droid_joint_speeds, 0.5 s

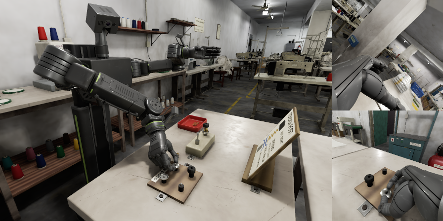R joints 112 36 -134 97 -132 68 -15, 646 -268 18, 59 14 -79, 27 -96 3, 10, tips 15 23 91, 15 53 92, 5 37 56, -8 34 51, -18 33 46. L joints 94 58 -72 128 17 -78 164, 572 190 339, 85 -52 0, -52 -85 -2, 81, tips 13 10 103, 18 -89 104, 3 -90 105, -11 -90 102, -24 -88 86. Torso joints 620. Base. Camera 841 -642 348, -49 80 -34, 85 52 0

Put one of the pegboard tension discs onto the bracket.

[0.06, 0.02, 0.02, 0.02, 0.05, 0.02, -0.06, 1.00, 0.000, 0.000, 0.000, 0.000, 0.000, 0.000, 0.000, 0.000, 0.000, -0.002, 0.002, -0.003, 0.000, 0.002, -0.003, 0.00, 0.00, 0.00, 0.00, 0.00, 0.00, 0.00, 0.00, 0.000, 0.000, 0.000, 0.000, 0.000, 0.000, 0.000, 0.000, 0.000, 0.000, 0.000, 0.000, 0.000, 0.000, 0.000, 0.000, 0.000, 0.000, 0.000]
